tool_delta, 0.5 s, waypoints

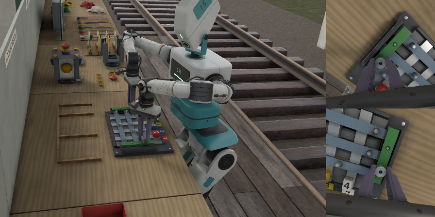R -111 880 1811, 0 100 -1, -40 0 91, 25. L -25 877 1463, 0 100 0, -90 0 43, 25. Base. Camera 953, 3 44 90, 100 -7 0

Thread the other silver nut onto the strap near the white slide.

R500500509500500500475 L500500509500500500475 B500500500
